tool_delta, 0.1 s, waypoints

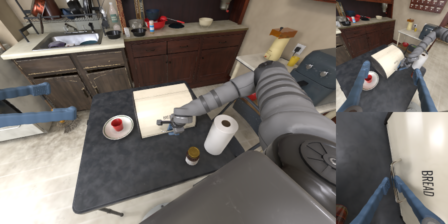R 18 652 440, -19 93 30, -25 -34 91, 12. L -278 216 237, 53 45 72, 79 5 -61, 124. Camera 1426, 0 74 67, 100 0 0

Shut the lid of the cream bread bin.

R499495508500500500500 L500499499
